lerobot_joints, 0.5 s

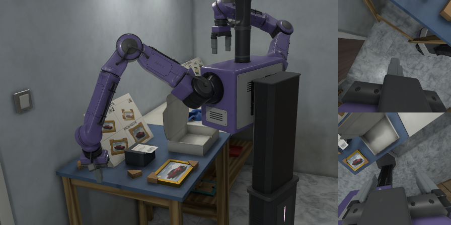R joints 151 58 71 112 8 -142 111, 353 -232 517, 0 0 -100, 0 -100 0, 94. L joints 142 31 -55 108 -144 48 21, 288 568 135, 18 -19 -97, -71 -71 0, 0. Torso joints 827. Base. Camera -768 1105 757, 72 -62 -31, -66 -75 -5
{"right_j1.pos": 151.5, "right_j2.pos": 57.9, "right_j3.pos": 71.1, "right_j4.pos": 111.7, "right_j5.pos": 7.6, "right_j6.pos": -141.5, "right_j7.pos": 111.0, "right_grip.pos": 100, "left_j1.pos": 141.7, "left_j2.pos": 31.4, "left_j3.pos": -54.5, "left_j4.pos": 108.3, "left_j5.pos": -143.7, "left_j6.pos": 48.2, "left_j7.pos": 21.0, "left_grip.pos": 0, "t1.pos": 826.7, "forward.pos": 0.0, "left.pos": 0.0, "turn_left.pos": 0.0}

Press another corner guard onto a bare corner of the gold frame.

{"right_j1.pos": 151.4, "right_j2.pos": 58.1, "right_j3.pos": 71.0, "right_j4.pos": 111.7, "right_j5.pos": 7.5, "right_j6.pos": -141.6, "right_j7.pos": 110.9, "right_grip.pos": 100, "left_j1.pos": 141.5, "left_j2.pos": 31.1, "left_j3.pos": -54.4, "left_j4.pos": 108.3, "left_j5.pos": -143.7, "left_j6.pos": 48.2, "left_j7.pos": 21.2, "left_grip.pos": 0, "t1.pos": 826.7, "forward.pos": 2.6, "left.pos": 0.0, "turn_left.pos": -2.2}
